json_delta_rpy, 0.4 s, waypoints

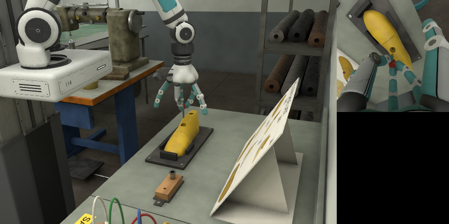R 414 236 151, -1 -1 -100, 11 99 -1, 10, tips 0 -13 147, 89 -29 145, 7 10 147, -8 11 146, -91 -29 145. Camera 730 -790 568, -31 87 -38, 94 33 -4

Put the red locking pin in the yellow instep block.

{"arm": {"position": {"x": 0.5, "y": 3.0, "z": -2.1}, "rotation": {"roll": 0.4, "pitch": 0.0, "yaw": 0.0}, "grip": 0.00, "thumb": {"thumb_x": 0.0, "thumb_y": 10.0, "thumb_z": -5.0}, "index": {"index_x": -0.3, "index_y": 0.2, "index_z": 0.2}, "middle": {"middle_x": -5.0, "middle_y": -9.0, "middle_z": -5.0}, "ring": {"ring_x": 4.0, "ring_y": -7.0, "ring_z": -4.0}, "little": {"little_x": 2.0, "little_y": 0.0, "little_z": 0.0}}}
